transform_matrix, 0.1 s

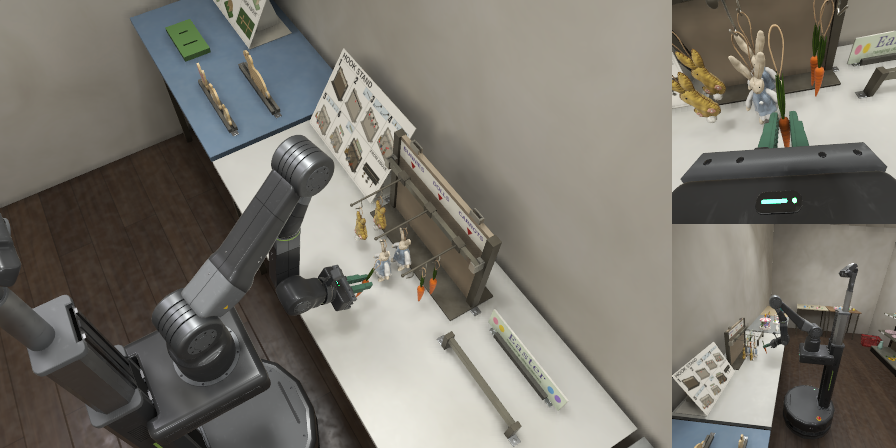R 509 -13 116, 88 -2 -47, -5 -100 -6, 15. Base. Camera 141 -625 1456, 24 51 -83, 87 -49 -4
matrix: 0.468 -0.049 0.882 0.509 -0.075 -0.997 -0.016 -0.013 0.881 -0.059 -0.470 0.116; gripper: 0.015
base: 0.000 0.000 0.000

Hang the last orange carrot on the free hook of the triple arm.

matrix: 0.343 -0.140 0.929 0.525 -0.065 -0.990 -0.125 -0.049 0.937 -0.018 -0.348 0.116; gripper: 0.013
